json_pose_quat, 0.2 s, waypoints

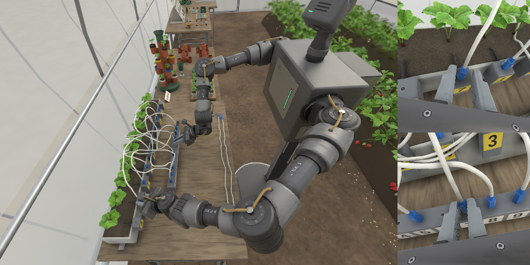R 619 -33 66, 81 -2 -58, -2 -100 0, 12. L 742 324 126, 73 -36 -58, -44 -90 0, 23. Base. Camera 474 627 884, 1 -66 -75, -100 3 -4
{"right": {"position": [0.619, -0.033, 0.066], "rotation": [0.005, 0.889, -0.010, 0.458], "gripper": 0.012}, "left": {"position": [0.742, 0.324, 0.126], "rotation": [0.102, 0.865, -0.202, 0.449], "gripper": 0.023}, "base": [0.000, 0.000, 0.000]}

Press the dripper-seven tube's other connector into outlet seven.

{"right": {"position": [0.618, -0.035, 0.047], "rotation": [0.005, 0.900, -0.010, 0.435], "gripper": 0.000}, "left": {"position": [0.745, 0.324, 0.123], "rotation": [0.103, 0.866, -0.202, 0.447], "gripper": 0.024}}
